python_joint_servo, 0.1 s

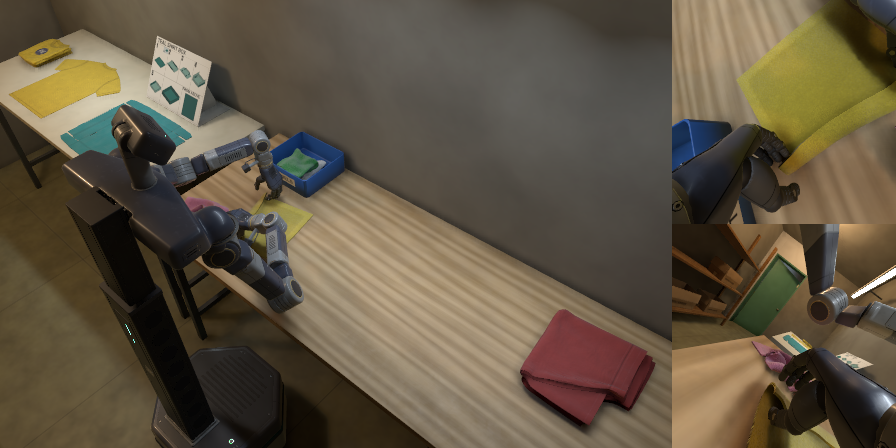R joints 27 30 -80 83 95 -55 -76, 327 142 833, -12 53 -84, -19 82 54, 39, tips 15 20 125, 21 74 125, 4 74 125, -13 75 122, -28 77 109. L joints 25 59 -61 60 52 -93 -52, 550 204 838, -12 53 -84, -19 82 54, 39, tips 15 -20 124, 21 -74 126, 4 -74 125, -13 -75 121, -28 -76 109. Torso joints 574. Base. Camera -460 -1228 2305, 50 52 -69, 68 -73 -6
right.servo_j([0.472, 0.525, -1.388, 1.455, 1.654, -0.957, -1.325])
right.gripper.move(0.039)
right.move_thumb(0.015, 0.020, 0.125)
right.move_index(0.021, 0.074, 0.125)
right.move_middle(0.004, 0.074, 0.125)
right.move_ring(-0.013, 0.075, 0.122)
right.move_little(-0.028, 0.077, 0.109)
left.servo_j([0.429, 1.030, -1.066, 1.048, 0.911, -1.623, -0.902])
left.gripper.move(0.039)
left.move_thumb(0.015, -0.020, 0.124)
left.move_index(0.021, -0.074, 0.126)
left.move_middle(0.004, -0.074, 0.125)
left.move_ring(-0.013, -0.075, 0.121)
left.move_little(-0.028, -0.076, 0.109)
torso.move(0.574)
base.move(0.000, 0.000, 0.000)

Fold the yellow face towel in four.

right.servo_j([0.459, 0.524, -1.384, 1.452, 1.652, -0.948, -1.322])
right.move_thumb(0.015, 0.020, 0.124)
right.move_middle(0.004, 0.073, 0.125)
left.servo_j([0.435, 1.035, -1.063, 1.053, 0.913, -1.633, -0.906])
left.gripper.move(0.040)
left.move_thumb(0.015, -0.019, 0.124)
left.move_middle(0.004, -0.073, 0.125)
left.move_little(-0.028, -0.077, 0.109)
